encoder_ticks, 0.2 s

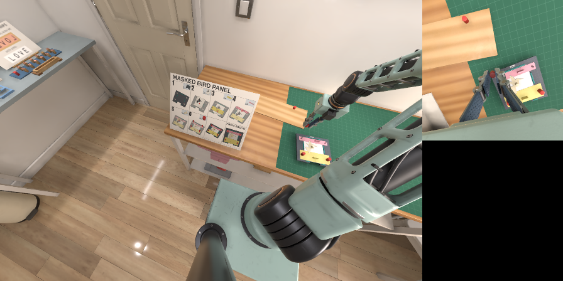R joints 35 38 20 103 -18 34 -4, 538 -170 923, 15 -1 -99, -3 -100 0, 15. Torso joints 398. Base. Head 20 62. Camera -20 157 1515, 44 16 -88, 34 -94 0
2451,2482,2280,3216,1844,2436,2004,15,398,0,0,2048,2275,2753

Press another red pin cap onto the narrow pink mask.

2483,2471,2278,3276,1841,2396,1975,0,398,0,0,2048,2275,2753
